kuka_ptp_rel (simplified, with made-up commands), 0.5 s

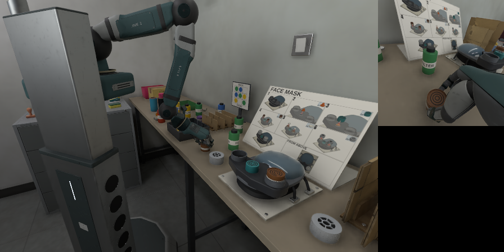R joints 67 69 130 -65 43, 249 -362 31, 48 -9 -87, -18 -98 0, 26, tips 15 18 124, 15 73 125, 6 44 70. Torso joints 781. Base. Camera -492 -613 420, 85 38 -36, 40 -92 -3

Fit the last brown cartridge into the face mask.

PTP_REL {A1 0.09, A2 -2.58, A3 1.84, A4 0.72, A5 -0.06}
GRIP(10.6)
SET_middle({middle_x 0.0, middle_y 0.1, middle_z -3.6})
